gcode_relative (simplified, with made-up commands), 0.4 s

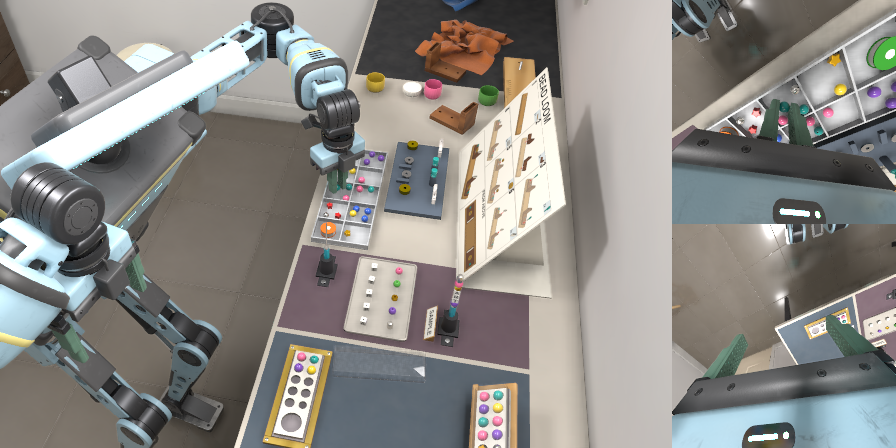R 326 -236 336, 0 0 -100, 0 100 0, 110. L 363 400 34, 0 0 -100, 52 85 0, 14. Base. Camera 790 -550 1031, -28 62 -73, 91 42 0

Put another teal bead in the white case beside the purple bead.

T2 G91 G1 X24.0 Y-18.8 Z65.8 A-0.1 B-0.1 C-1.3 S10.0
